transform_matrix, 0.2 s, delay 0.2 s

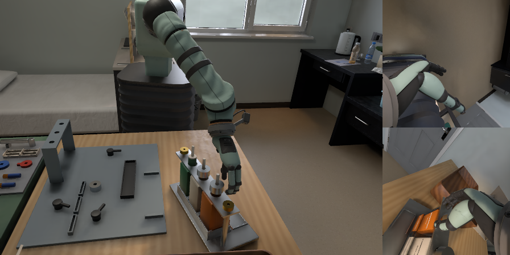R 301 -779 1040, -1 0 -100, 28 -96 0, 39, tips 12 13 104, 20 65 105, 5 64 105. L 147 240 811, 82 -57 -10, -7 -27 96, 81, tips 13 10 103, 18 -89 104, 3 -90 105. Base. Camera 247 -1308 1469, -7 88 -47, 99 10 4
right matrix: 0.959 0.282 -0.007 0.301 0.282 -0.959 -0.004 -0.779 -0.008 0.001 -1.000 1.040; gripper: 0.039; thumb: 0.012 0.013 0.104; index: 0.020 0.065 0.105; middle: 0.005 0.064 0.105
left matrix: 0.572 -0.068 0.817 0.147 0.779 -0.266 -0.567 0.240 0.256 0.962 -0.099 0.811; gripper: 0.081; thumb: 0.013 0.010 0.103; index: 0.018 -0.089 0.104; middle: 0.003 -0.090 0.105
base: 0.000 0.000 0.000

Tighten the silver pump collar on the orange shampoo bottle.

right matrix: 0.958 0.285 -0.001 0.245 0.285 -0.958 -0.007 -0.796 -0.002 0.006 -1.000 1.040; gripper: 0.038; thumb: 0.014 0.014 0.104; index: 0.020 0.064 0.105; middle: 0.006 0.064 0.105
left matrix: 0.571 -0.070 0.818 0.145 0.779 -0.266 -0.567 0.239 0.257 0.961 -0.097 0.812
base: 0.000 0.000 0.001
